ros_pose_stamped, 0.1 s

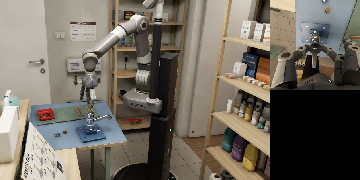R 265 400 224, 0 0 -100, 76 -65 0, 36, tips 0 -30 175, 30 98 175, 0 29 178, -30 98 175. Base. Camera -563 1661 834, 37 -87 -33, -91 -40 5
pose: {position: {x: 0.2648, y: 0.4002, z: 0.2238}, orientation: {x: -0.909, y: -0.416, z: -0.002, w: 0.001}}
gripper: {position: 0.0356}
thumb: {thumb_x: 0.0000, thumb_y: -0.0300, thumb_z: 0.1753}
index: {index_x: 0.0303, index_y: 0.0984, index_z: 0.1754}
middle: {middle_x: 0.0000, middle_y: 0.0288, middle_z: 0.1775}
ring: {ring_x: -0.0303, ring_y: 0.0981, ring_z: 0.1753}
base: {forward: 0.0000, left: 0.0000, turn_left: 0.000}

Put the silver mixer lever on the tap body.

pose: {position: {x: 0.2647, y: 0.3994, z: 0.2207}, orientation: {x: -0.909, y: -0.416, z: -0.001, w: 0.002}}
gripper: {position: 0.0210}
thumb: {thumb_x: 0.0000, thumb_y: -0.0114, thumb_z: 0.1695}
index: {index_x: 0.0303, index_y: 0.0983, index_z: 0.1754}
middle: {middle_x: 0.0000, middle_y: 0.0005, middle_z: 0.1674}
ring: {ring_x: -0.0303, ring_y: 0.0980, ring_z: 0.1754}
base: {forward: -0.0001, left: 0.0001, turn_left: 0.000}
